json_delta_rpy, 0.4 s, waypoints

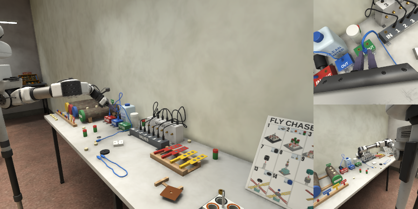R 807 152 160, 70 -8 -71, -10 -99 1, 13. Base. Camera 597 -1282 504, 34 91 -22, 93 -36 -4

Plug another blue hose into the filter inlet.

{"arm": {"position": {"x": 58.7, "y": 30.0, "z": -53.1}, "rotation": {"roll": 0.2, "pitch": -0.2, "yaw": 0.1}, "grip": 0.00}}
